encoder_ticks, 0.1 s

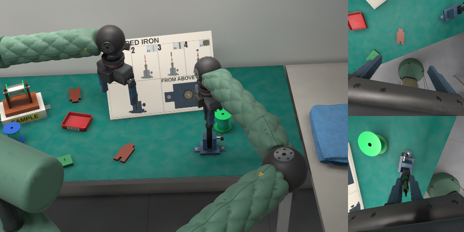R joints 93 16 -95 77 -87 87 -90, 889 62 948, 0 0 -100, -49 -87 0, 18. L joints 104 56 -89 115 -78 98 -120, 681 266 1110, 0 0 -100, 0 -100 0, 110. Torso joints 613. Base. Camera -296 -757 2228, 58 48 -66, 59 -80 -6
3108,2232,972,2925,1061,3035,1022,18,3236,2688,1038,3362,1166,3166,685,110,613,0,0,2048

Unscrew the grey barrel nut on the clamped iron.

3104,2233,981,2926,1056,3042,698,0,3236,2688,1038,3362,1166,3166,685,110,613,0,0,2048
